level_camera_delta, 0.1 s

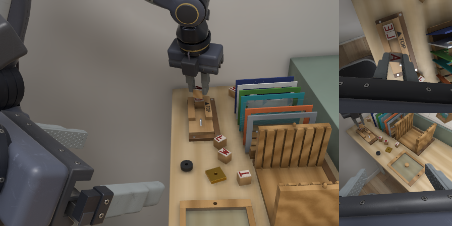R -79 219 234, 51 62 59, 74 4 -68, 110. L 39 384 654, 6 97 25, 91 5 -41, 23. Camera 488, -4 57 82, 100 8 0

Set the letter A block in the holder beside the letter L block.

R500500500 L502514516506470495477
